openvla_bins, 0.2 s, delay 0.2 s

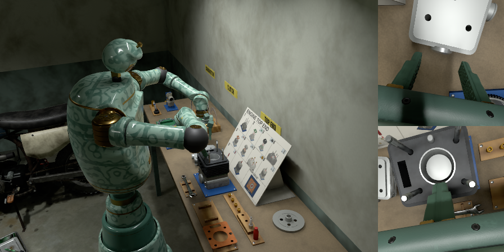R 72 125 1551, 42 76 49, 27 42 -87, 0. L 80 65 1865, 7 98 20, -100 7 1, 58. Base. Camera 976, -6 -89 -45

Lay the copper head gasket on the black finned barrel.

128 121 102 137 141 147 93 128 128 128 128 128 128 134 128 128 128
